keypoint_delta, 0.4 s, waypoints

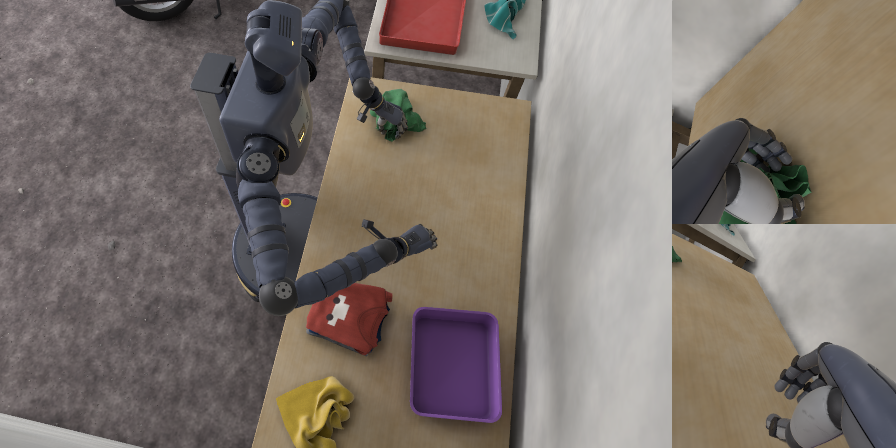R 208 1449 665, 21 97 15, 78 -26 57, 24, tips 15 27 124, 21 67 125, 4 66 125, -13 66 121, -27 69 109. L 160 1573 1160, 2 100 0, -97 2 26, 36, tips 15 -22 125, 21 -72 125, 4 -73 125, -13 -73 122, -28 -75 109. Base. Camera 2382, -2 89 45, 100 2 0

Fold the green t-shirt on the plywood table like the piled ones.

R500500500504499502497501497t500500500i500500500m500501500r500500501l500500500 L499511500505499499496499501t500500500i500500500m500500500r500499500l500500500 B500500500
